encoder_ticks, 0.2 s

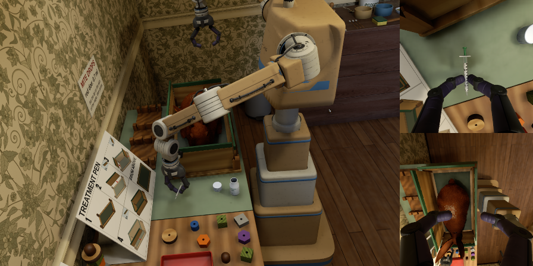R joints 142 33 -125 117 -66 38 -10, 331 -255 386, -5 3 -100, -100 3 5, 49, tips 0 -33 131, 0 33 132. L joints 78 19 -122 46 -55 16 110, 470 316 50, -1 -2 -100, -97 26 1, 3, tips 0 9 146, 0 -10 146. Torso joints 621. Base. Camera 245 1166 984, 10 -79 -61, -99 -3 -12
3662,2424,623,3384,1294,2482,1939,49,0,-33,131,0,33,132,2933,2265,659,2570,1427,2233,3300,3,0,9,146,0,-10,146,621,0,0,2048

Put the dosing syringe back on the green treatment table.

3677,2430,625,3423,1294,2450,1912,50,0,-34,131,0,33,132,2888,2224,641,2490,1455,2242,3288,0,0,3,143,0,-1,143,621,0,0,2048
